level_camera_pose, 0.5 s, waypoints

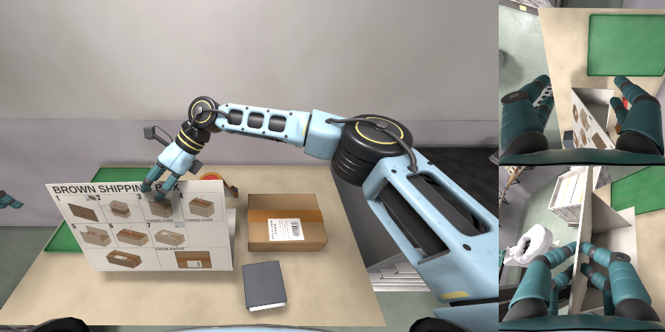R -224 372 238, -63 63 -46, -8 53 84, 0, tips 19 -9 130, 19 3 129, -19 3 130, -19 -9 131. L -590 404 166, 0 100 0, 0 0 100, 90, tips 19 53 131, 19 -53 131, -19 -53 131, -19 53 131. Base. Head 0 50. Camera 725, 0 76 65, 100 0 0
R444593310437563454492553584000t500500500i500500500m500500500r500500500 L353601292500600500500500600090t500500500i500500500m500500500r500500500 B500500500 E500500

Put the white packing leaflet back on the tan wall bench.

R443611311438563453491553584000t500525484i500467473m500462466r500541466 L353601292501600500500500600090
